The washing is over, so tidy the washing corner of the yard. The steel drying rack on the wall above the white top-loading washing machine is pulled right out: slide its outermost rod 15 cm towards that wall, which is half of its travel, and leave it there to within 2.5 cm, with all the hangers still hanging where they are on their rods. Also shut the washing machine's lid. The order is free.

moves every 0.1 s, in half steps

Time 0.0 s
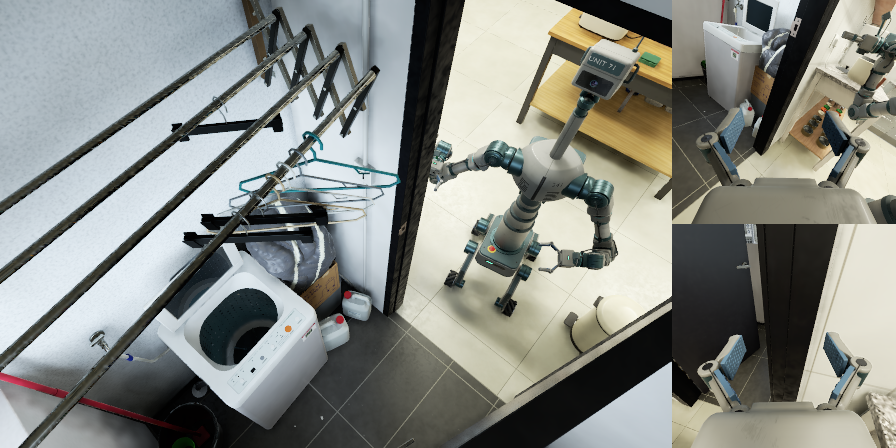C559 R575903538450507413413493549096e611975606 L695938463402507516513470594096e795987492

R504496501500500500468 L502498500
R508502494497494497500 L502502500
R514508483492482490500 L499506498
R519516474490472483500 L497510495502498500500
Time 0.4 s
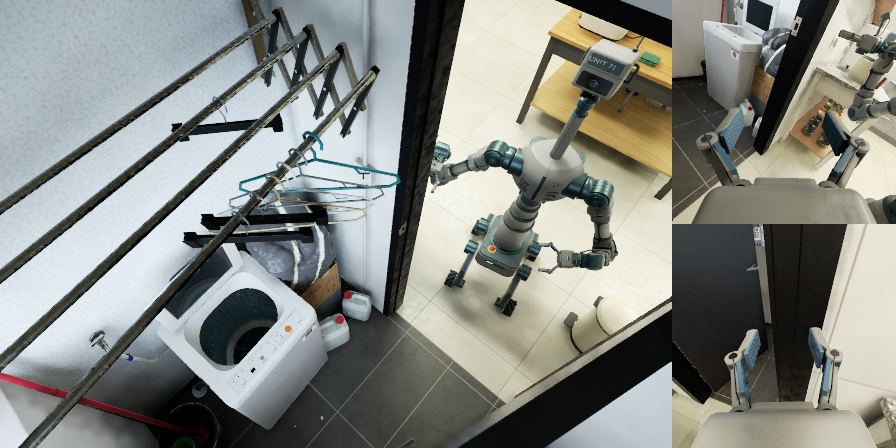C559 R577905535458506409409499542064e612977604 L694939463402507516513470594096e794988492

R525520467488468481500 L498512493
R529522466486464480500 L498514493502498500500
R530522468485462478500 L497516495
R532522471483464475500 L497516495500498500500
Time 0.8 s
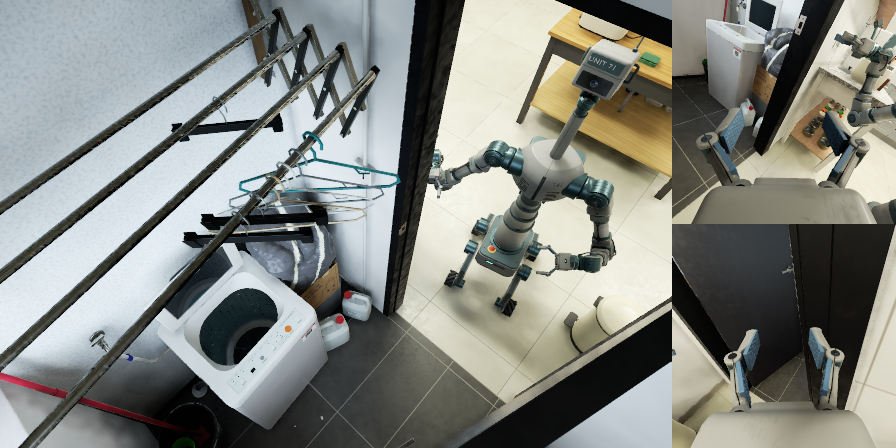C559 R582911528485500401403517515064e617982599 L693943461401507515512469594096e794989494

R533520473484464473500 L496516493500496498500
R534518478486464472500 L496518493502496499500
R533518481487466470500 L496518493
R534518486485468468500 L496518493502498500500
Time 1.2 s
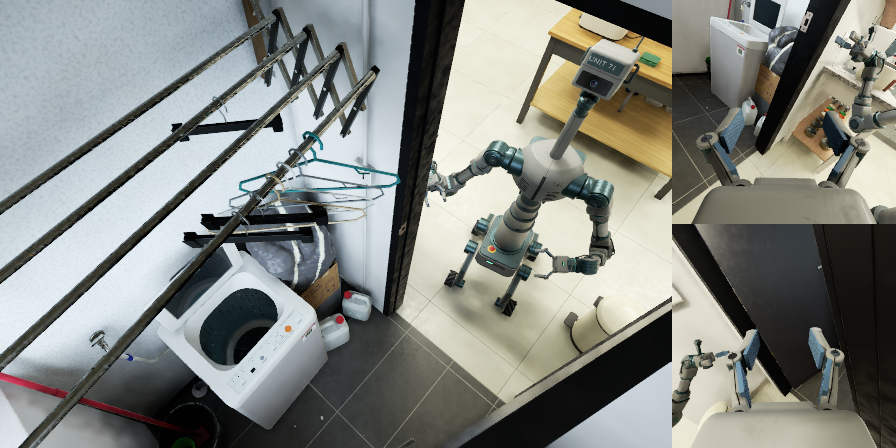C559 R589915523509490401408538487064e623987594 L691947459401507513510468594096e793990496

R534514488485468468500e533522465 L496520493502496500500
R531512489486470466500 L494522492502496499500
R531510493488470466500 L494522492502496499500
R528508496488470466500 L493522494500496500500
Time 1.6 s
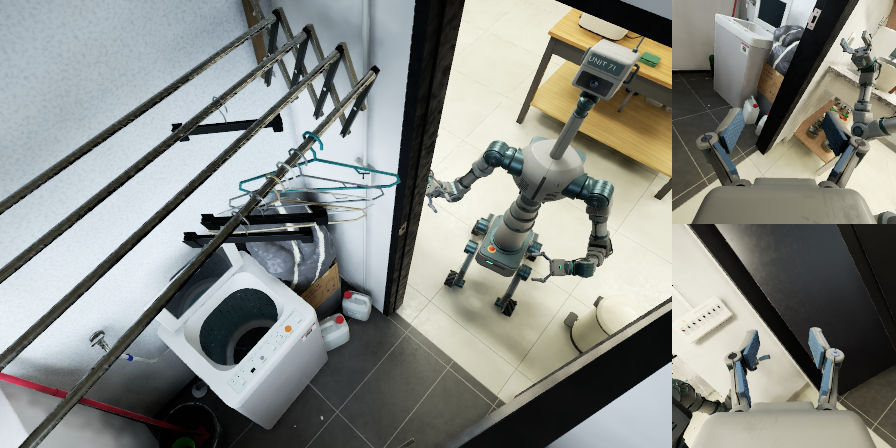C559 R596919520527475407426557463064e631991588 L690952458401507510507466594096e793991498

R525506500488472464500 L495522495500494500500
R522506501489474462500 L495522495500494498500
R522504501489474462500 L493524494502494499500
R520504503491474461500e536512478 L493524494502494499500
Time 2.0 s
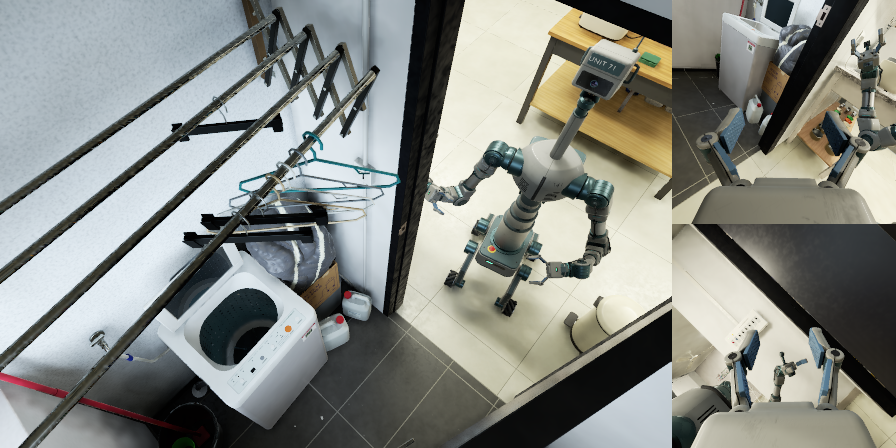C559 R600920520535460415450569447064e638994584 L688957456401508506503465594096e792992501

R516502504491476461500 L493524494501494496500
R514500503491476461500 L493524494501494496500
R510500502491476461500 L493524494502494499500
R508498502493478459500 L493526496502492499500
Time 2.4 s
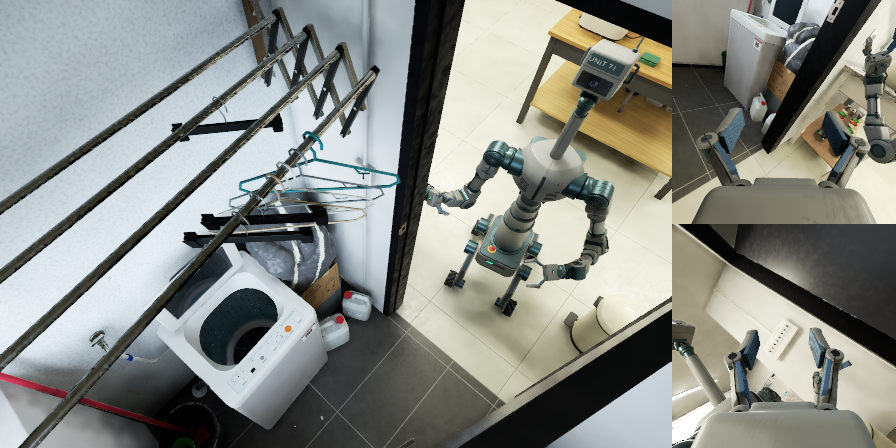C559 R602921521534442426487575435064e646997580 L686964455400510501498464593096e791993504

R506498501493478459500 L493526496501492496500e489508520
R504498501493480459500 L494524499501492496500
R502498499494480457500 L495524497501492496500
R501498494496480458500 L493526496503492497500
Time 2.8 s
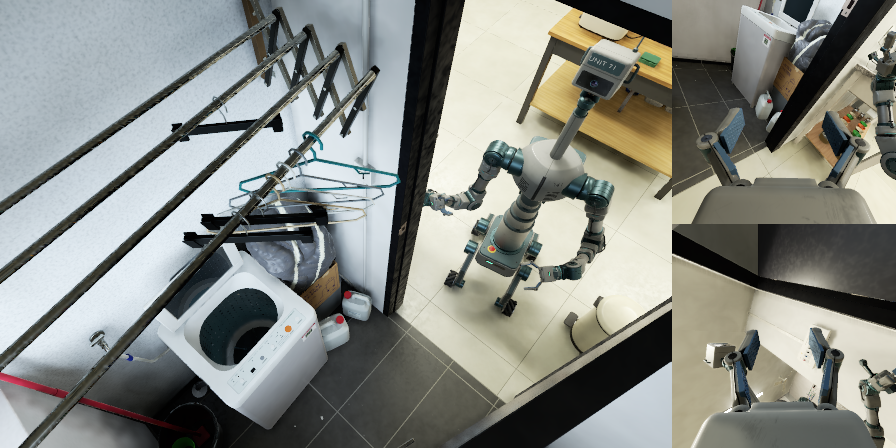C559 R603922520524429434521571433064e654998579 L684970454401512495491463593096e789995508

R498498493496480458500e538504487 L492526498503492497500
R496498491496482456500 L492526500503492497500
R495500486498482456500 L494524499501490496500
R494502482498482456500 L494524499501490496500
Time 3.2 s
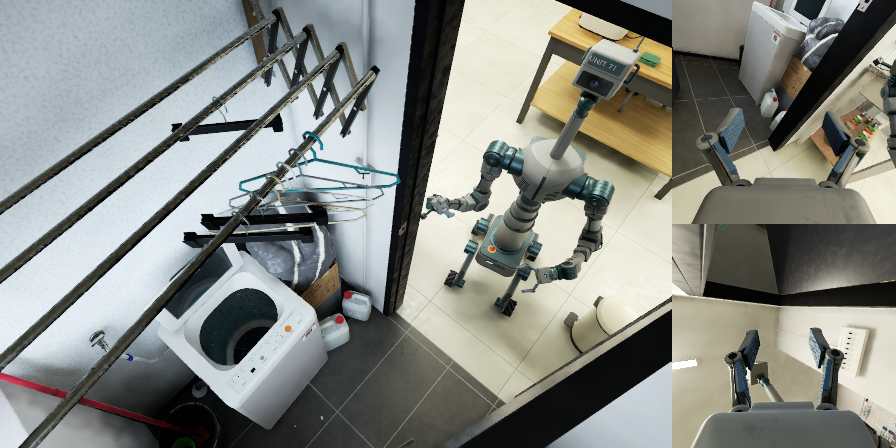C559 R601922517509422438552557437064e662999577 L682976453402515489484462591096e788996512

R491502479498482456500 L494524501503492495500
R488502474498482456500 L494524501503492495500
R487504468500484457500e521500489 L494522501503490495500
R486508464500484457500e519498488 L496522501503490495500
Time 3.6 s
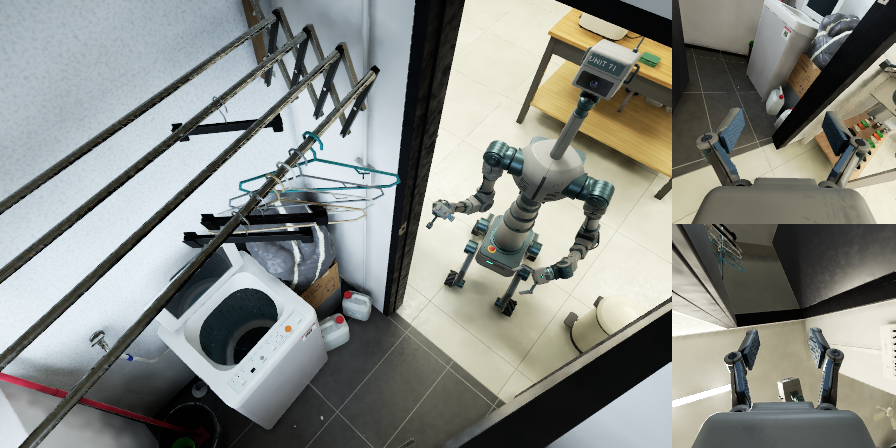C559 R599923512494421439573538443064e668999576 L681981453403518484478461589096e786997516

R485508461500484457500e514498493 L496520499503492495500
R486512457499484454500 L496520499503492495500
R488516456499486454500 L496520501503492495500
R489518454499488454500 L496518501505492495500
